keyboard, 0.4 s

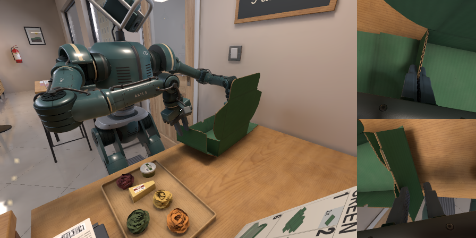R 12 304 589, 24 95 22, -70 33 -64, 25. L 302 370 801, 21 95 -22, -74 0 -67, 2. Base. Camera 1235, -1 40 92, 100 2 0

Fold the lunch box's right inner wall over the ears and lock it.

R> d24 r10 w23 i1 l1 z30 L> f7 x2
